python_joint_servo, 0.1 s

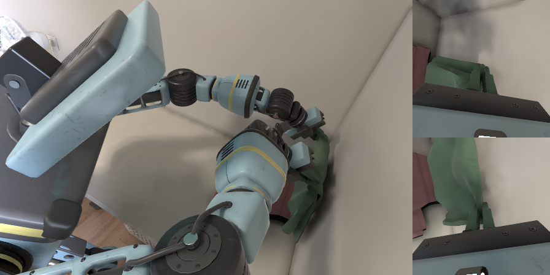R joints 141 7 -107 77 55 -73 14, 708 -25 1113, 85 -13 -51, 44 -34 83, 8. L joints 130 15 -98 47 -108 41 -70, 843 148 1110, 85 -14 -51, 44 -34 83, 7. Torso joints 391. Base. Camera 332 -359 1509, 19 77 -61, 98 -14 13
right.servo_j([2.462, 0.125, -1.859, 1.351, 0.964, -1.266, 0.237])
right.gripper.move(0.008)
left.servo_j([2.274, 0.266, -1.718, 0.821, -1.881, 0.710, -1.224])
left.gripper.move(0.007)
torso.move(0.391)
base.move(0.000, 0.000, 0.000)

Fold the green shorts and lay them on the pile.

right.servo_j([2.455, 0.124, -1.873, 1.346, 0.938, -1.262, 0.243])
right.gripper.move(0.006)
left.servo_j([2.258, 0.253, -1.717, 0.797, -1.897, 0.674, -1.210])
left.gripper.move(0.005)
